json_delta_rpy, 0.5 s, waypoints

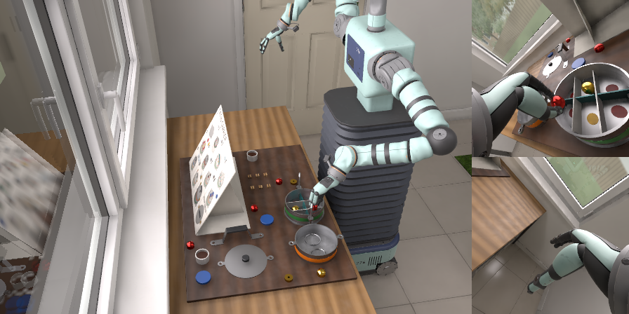R 333 -416 1059, 0 0 -100, 100 0 0, 81, tips 13 -10 103, 18 89 104, 3 90 105. L 365 483 882, 21 6 -98, -80 -56 -20, 11, tips 13 -23 105, 13 -57 105, 6 -37 58. Base. Camera 742 1561 1954, -8 -79 -61, -99 14 -4

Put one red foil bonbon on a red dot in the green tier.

{"right": {"position": {"x": -0.1, "y": 0.1, "z": 0.0}, "rotation": {"roll": 0.1, "pitch": 0.0, "yaw": 0.0}}, "left": {"position": {"x": 0.3, "y": -0.5, "z": -34.8}, "grip": 0.00, "thumb": {"thumb_x": 0.8, "thumb_y": -5.3, "thumb_z": -1.0}, "index": {"index_x": 0.3, "index_y": 4.4, "index_z": -1.0}, "middle": {"middle_x": -0.1, "middle_y": 0.0, "middle_z": -0.1}}, "base": {"forward": 0.0, "left": 0.1, "turn_left": 0.0}}
